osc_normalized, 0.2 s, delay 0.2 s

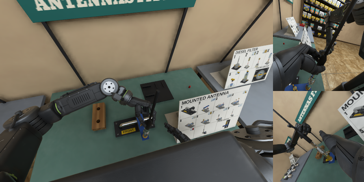R 153 -170 225, 5 100 0, 100 -5 0, 24, tips 46 87 62, 22 119 84, 4 129 85, -15 122 82, -33 103 71. L 243 -97 303, -85 -11 -52, -14 99 2, 21, tips 14 -21 105, 20 -54 105, 6 -54 105, -9 -35 47, -18 -35 42. Base. Head -14 55. Camera 122 -20 709, 56 -14 -82, -24 -97 0

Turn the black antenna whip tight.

[0.168, 0.145, 0.094, -0.008, 0.003, 0.107, 0.43, 0.000, 0.000, 0.000, 0.005, 0.010, -0.010, 0.000, 0.000, 0.000, 0.000, 0.000, 0.000, 0.000, 0.000, 0.000, 0.190, 0.134, 0.095, 0.010, -0.087, 0.026, 0.00, 0.000, 0.009, 0.000, 0.000, -0.010, 0.000, 0.000, -0.016, 0.000, 0.000, 0.007, 0.022, 0.006, 0.008, 0.015, 0.000, 0.000, 0.000, 0.000, 0.000]
